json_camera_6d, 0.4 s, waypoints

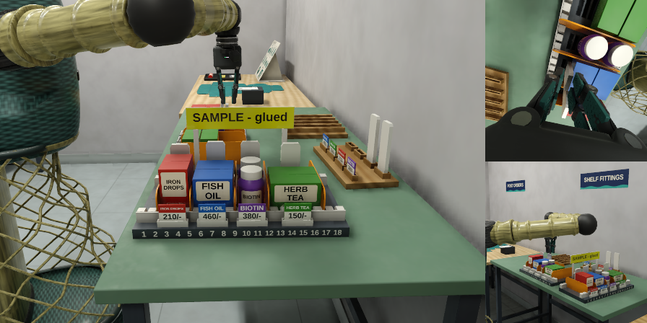R -42 -196 1220, 1 94 34, -100 2 -3, 19. Base. Camera 384, -1 -94 -33
{"arm": {"position": [-0.042, -0.196, 1.220], "rotation": [0.032, 0.337, -0.941, -0.999, 0.025, -0.026], "gripper": 0.019}, "base": [0.000, 0.000, 0.000]}

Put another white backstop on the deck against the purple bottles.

{"arm": {"position": [0.027, -0.210, 1.173], "rotation": [0.042, 0.337, -0.941, -0.999, 0.026, -0.035], "gripper": 0.019}, "base": [0.000, 0.000, 0.000]}
